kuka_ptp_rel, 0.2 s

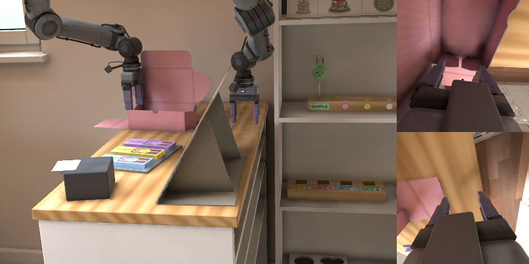R joints 9 29 -23 69 -55 -52 74, 392 -318 35, 0 0 -100, -5 -100 0, 70. L joints 22 13 -42 69 -66 -64 7, 410 98 81, -1 0 -100, -100 6 1, 81. Torso joints 725. Base. Camera -1436 -648 534, 93 25 -28, 25 -97 -5

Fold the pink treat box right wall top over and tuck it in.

R: PTP_REL {A1 0.23, A2 0.00, A3 -0.38, A4 -1.03, A5 0.99, A6 0.63, A7 -0.98}
L: GRIP(80.3)
